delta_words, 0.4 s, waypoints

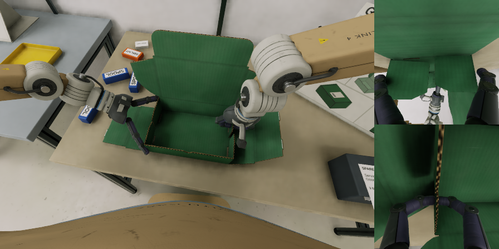R 140 495 277, -2 97 25, -98 -7 16, 0, tips 0 -9 129, 0 6 129. L -95 488 289, 81 59 -7, 11 -3 99, 126, tips 0 88 137, 0 -104 127. Base. Head 4 60. Camera 1324, 0 87 50, 100 0 0

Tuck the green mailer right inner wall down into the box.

R down 6 tipaway 0t500514492i500480486 L left 1 up 1 away 1 ccw 1t500493505i500502501 B500500500
